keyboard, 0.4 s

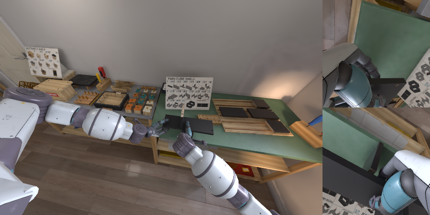R 181 619 446, 24 3 97, -1 100 -3, 9, tips 20 43 153, 30 71 154, 5 73 154. L 39 629 471, 79 -5 61, -7 -100 1, 36, tips 22 -30 153, 30 -87 155, 6 -86 154. Base. Camera 754, 0 71 71, 100 0 0

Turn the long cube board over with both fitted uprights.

R> x9 L> d12 r1 w9 z2 index 0 1 -1
